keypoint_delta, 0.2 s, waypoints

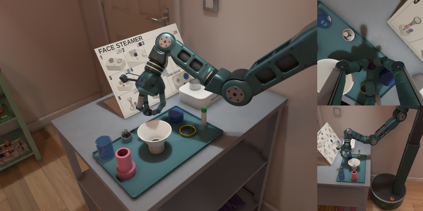R -80 509 745, -16 99 7, 63 4 77, 16, tips 0 -13 150, 16 9 152, -15 9 152. Base. Camera 601, -5 55 83, 100 9 0

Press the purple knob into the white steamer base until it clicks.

R536492511458490500498497526t500531477i456476456m543475455 B500500500
